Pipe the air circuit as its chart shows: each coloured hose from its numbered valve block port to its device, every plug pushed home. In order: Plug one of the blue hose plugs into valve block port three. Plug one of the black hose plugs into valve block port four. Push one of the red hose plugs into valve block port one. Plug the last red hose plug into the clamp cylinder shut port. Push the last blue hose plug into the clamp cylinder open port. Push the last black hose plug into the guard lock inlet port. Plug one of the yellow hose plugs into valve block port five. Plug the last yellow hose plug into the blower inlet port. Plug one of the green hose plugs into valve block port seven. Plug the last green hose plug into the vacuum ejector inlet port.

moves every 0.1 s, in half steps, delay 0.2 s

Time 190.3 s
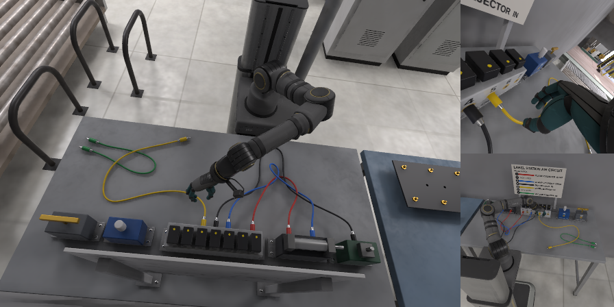C558 R497681321503599486401500484029t513518605i520560605m505560605e584625382

R466490570500446500500
R466492568502446501500
R466496568502446501500
R466498568502446501500e405426575
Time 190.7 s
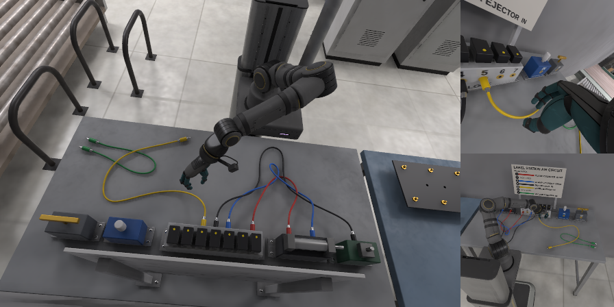C558 R492679332507599487410500457029t513518605i520560605m505560605e574607391

R466498568500446500500e409442570
R467496566499446502500e418460559
R465496566499446502500
R465496566499446502500
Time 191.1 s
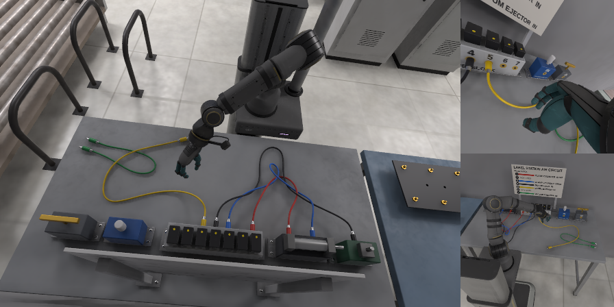C558 R487679343510599491426501433029t513518605i520560605m505560605e560597402

R464498567499446502500
R466498568500444500500
R466498568500444500500
R467500566500446500500
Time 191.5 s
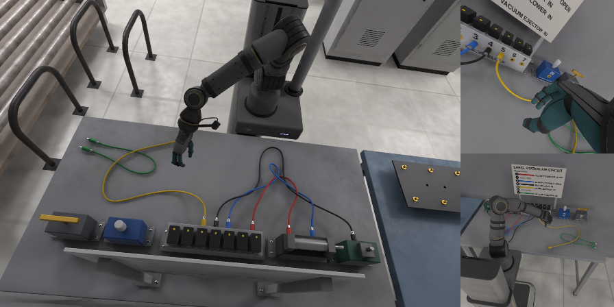C558 R482678354511599493448500414029t513518605i520560605m505560605e550595406

R467504566500446500500
R467508566500446500500
R466512568500446500500
R467518566500446500500
